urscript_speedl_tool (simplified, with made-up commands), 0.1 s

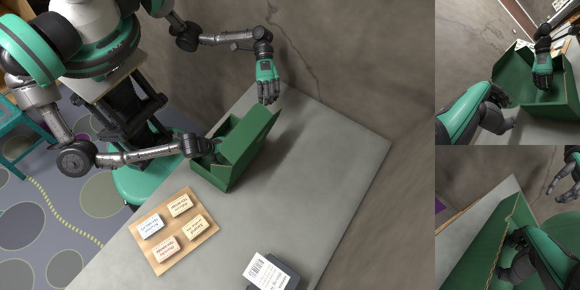R 37 936 450, 29 93 -23, 65 -2 76, 51, tips 15 13 124, 20 78 125, 4 80 125, -13 80 122, -28 82 109. L 165 797 613, 10 88 -45, 2 45 89, 26, tips 15 -26 124, 21 -66 125, 4 -67 125, -12 -67 121, -27 -68 109. Base. Camera 1755, 1 88 48, 100 -1 0

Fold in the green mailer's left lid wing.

right: speedl(in_tool([0.008, -0.002, 0.032, 0.00, 0.00, 0.00]), a=5)
right: rq_move(116)
right: set_thumb([0.000, 0.000, 0.000])
right: set_index([0.000, 0.000, 0.000])
right: set_middle([0.000, 0.000, 0.000])
right: set_ring([0.000, 0.000, 0.000])
right: set_little([0.000, 0.000, 0.000])
left: speedl(in_tool([-0.047, 0.008, -0.019, 0.10, -0.01, -0.12]), a=5)
left: rq_move(206)
left: set_thumb([0.009, -0.017, 0.000])
left: set_index([0.000, 0.000, 0.000])
left: set_middle([0.000, 0.000, 0.000])
left: set_ring([0.000, 0.011, 0.000])
left: set_little([0.003, 0.009, 0.000])
set_base([0.000, 0.000, 0.00])
